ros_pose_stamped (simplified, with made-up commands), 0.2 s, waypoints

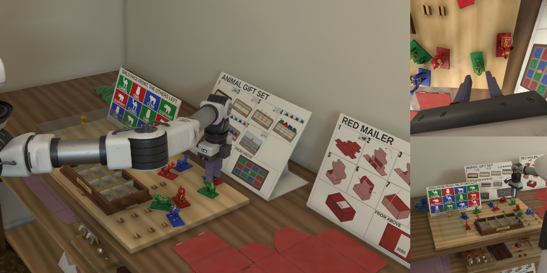R 855 -77 87, 0 0 -100, 96 28 0, 32. Base. Camera -77 -1132 913, 58 68 -44, 78 -62 5
pose: {position: {x: 0.8546, y: -0.0767, z: 0.0874}, orientation: {x: 0.601, y: 0.799, z: -0.002, w: 0.001}}
gripper: {position: 0.0319}
base: {forward: 0.0000, left: 0.0000, turn_left: 0.000}

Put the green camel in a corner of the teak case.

pose: {position: {x: 0.8547, y: -0.0739, z: 0.0794}, orientation: {x: 0.618, y: 0.786, z: -0.002, w: 0.001}}
